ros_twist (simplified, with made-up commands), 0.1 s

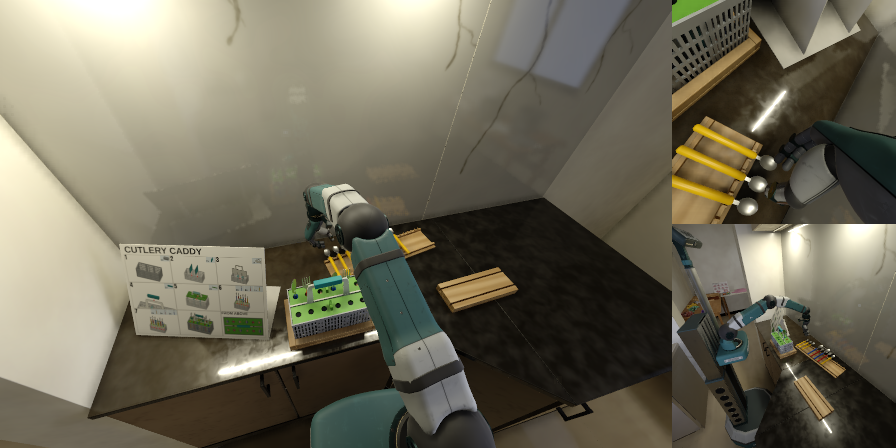R 690 137 90, 12 -58 -81, 1 81 -58, 28, tips 15 25 125, 24 68 126, 7 68 126. Base. Camera 22 165 820, 72 -7 -69, -10 -100 0

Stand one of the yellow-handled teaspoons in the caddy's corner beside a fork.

twist: {linear: {x: 0.006, y: 0.020, z: -0.014}, angular: {x: -0.07, y: 0.05, z: 0.71}}
gripper: {position: 0.028}
thumb: {thumb_x: 0.000, thumb_y: 0.000, thumb_z: 0.000}
index: {index_x: 0.000, index_y: 0.000, index_z: 0.000}
middle: {middle_x: 0.000, middle_y: 0.000, middle_z: 0.000}
cmd_vel: {linear: {x: 0.000, y: 0.000}, angular: {z: 0.00}}
